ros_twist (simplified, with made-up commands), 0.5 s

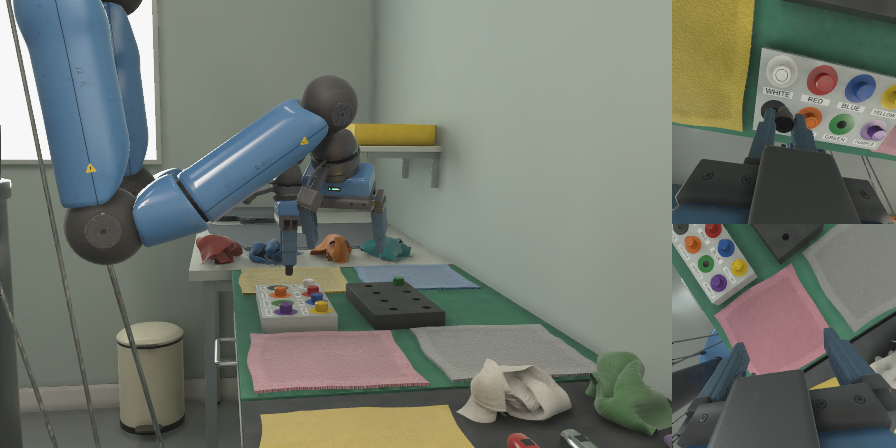R 444 -99 1004, 20 42 -88, 90 -43 0, 94. L 402 293 896, 0 0 -100, 0 -100 0, 23. Base. Camera 246 -1070 1181, 18 97 -15, 98 -18 1

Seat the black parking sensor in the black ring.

right_twist: {linear: {x: 0.000, y: 0.000, z: 0.000}, angular: {x: 0.00, y: 0.00, z: 0.00}}
right_gripper: {position: 0.094}
left_twist: {linear: {x: -0.039, y: 0.020, z: -0.010}, angular: {x: 0.00, y: 0.00, z: 0.00}}
left_gripper: {position: 0.000}
cmd_vel: {linear: {x: 0.000, y: 0.000}, angular: {z: 0.000}}
